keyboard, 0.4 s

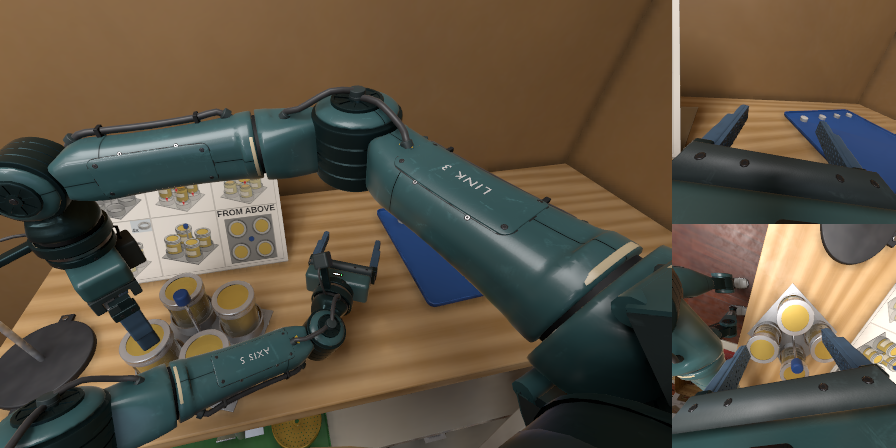R -275 360 239, 0 100 -1, -72 1 69, 100. L 30 434 451, 25 0 97, 97 1 -25, 95. Base. Head -27 40. Camera 546, 0 65 76, 100 0 0

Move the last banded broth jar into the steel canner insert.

R> d26 r42 s11
